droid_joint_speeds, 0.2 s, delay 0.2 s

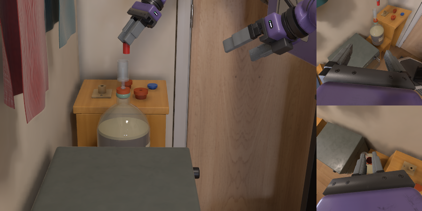R joints 150 6 15 109 109 0 53, 612 -118 260, 65 28 -70, 40 -92 0, 20. L joints 124 114 71 137 96 66 -70, 412 280 317, 55 -63 -55, -84 -42 -35, 94. Torso joints 771. Camera 860 1244 583, -23 -90 -36, -97 24 2

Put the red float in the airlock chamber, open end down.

[-0.03, -0.09, -0.03, -0.03, 0.04, -0.05, 0.06, 0.82, 0.00, 0.00, 0.01, 0.02, -0.01, 0.00, 0.02, 0.00, 0.000]
